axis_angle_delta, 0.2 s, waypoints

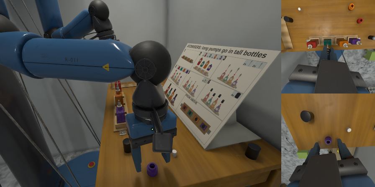R 394 -339 46, 0 0 -100, 99 12 0, 61. L 332 36 185, 16 -3 -99, -22 -98 0, 11. Base. Camera 341 -562 315, 14 91 -40, 98 -18 -5

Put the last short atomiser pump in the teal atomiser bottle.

right position: 0.0 0.0 0.0
left position: -0.1 -0.1 -0.4; rotation: -0.98 -0.19 0.05 0.2; gripper: 0.0
base: 0.0 0.0 0.0
